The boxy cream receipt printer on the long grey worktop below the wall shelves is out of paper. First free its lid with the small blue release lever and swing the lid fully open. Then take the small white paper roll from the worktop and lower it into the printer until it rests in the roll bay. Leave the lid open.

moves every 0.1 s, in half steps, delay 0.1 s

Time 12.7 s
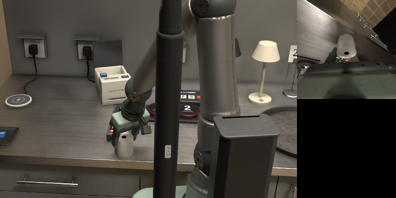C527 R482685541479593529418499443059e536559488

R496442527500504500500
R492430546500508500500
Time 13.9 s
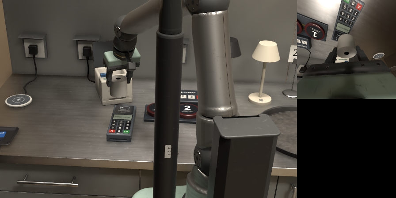C527 R475653589485594532409500459059e533563507

R485490602503510500500
R485492602503510500500
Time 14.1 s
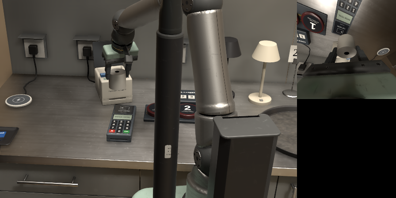C527 R474652598486594532408500461059e532565511

R483498603500508500500
R483502603500508500500
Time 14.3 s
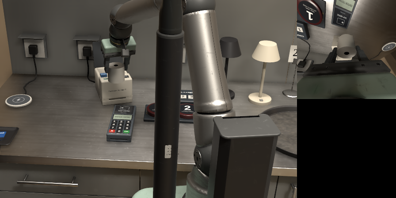C527 R472652609488593533406500465059e529569519

R483504601502508501500
R484506596502508501500e477562574
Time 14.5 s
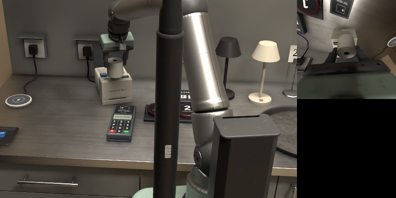C527 R470652621489594533405500468059e525575528

R489506578502506501500
R494506554502504501500
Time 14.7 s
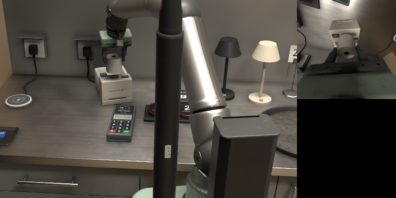C527 R468652632490594534404500471059e523582537

R496500527503502500500
hold
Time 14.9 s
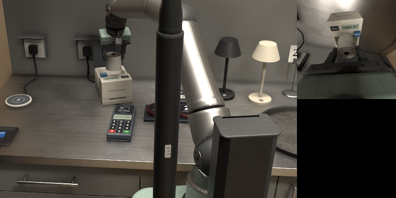C527 R468653639490593534404500473059e520588542

hold
hold
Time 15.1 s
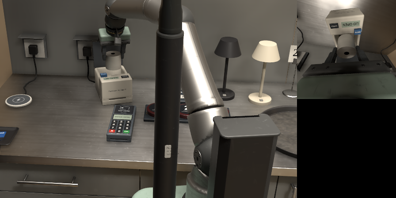C527 R468653639491593535404500473059e520587542

R493502520
R487510540
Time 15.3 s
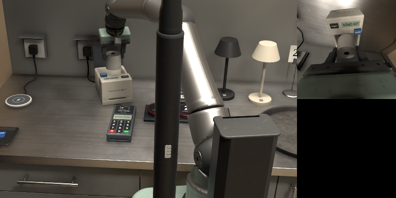C527 R467653640490593535404500473059e520589544

R487526547
R490538539
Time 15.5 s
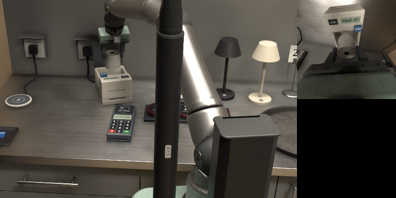C527 R466655645491593534404500473059e517595548

R494550523
R497558508
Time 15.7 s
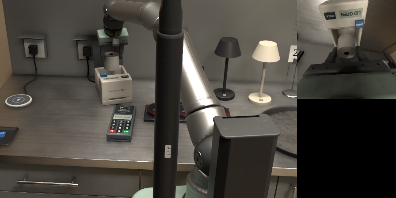C527 R465658648491593534404500473059e516598550

R500554500
R501550498
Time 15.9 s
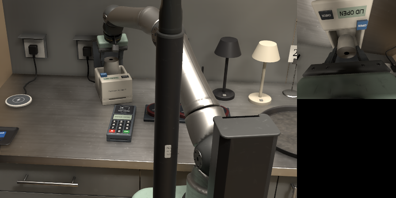C527 R465665649491593535404500473059e516600551

R501550498
R500548500
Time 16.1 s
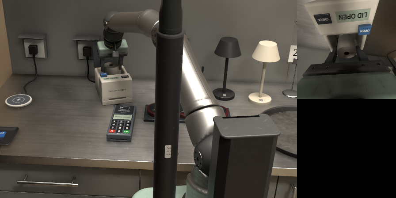C527 R465672649490593535404500473059e516601552

R500540500
R500530500
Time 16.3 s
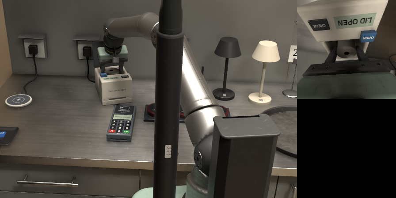C527 R465676649490593535404500473059e515602553

R500524500
R500520500
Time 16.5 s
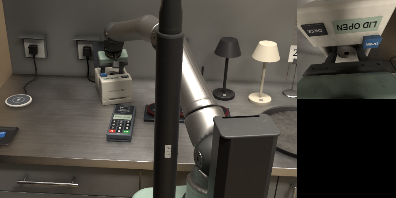C527 R465680649490593535404500473059e515603553

R500510500
hold
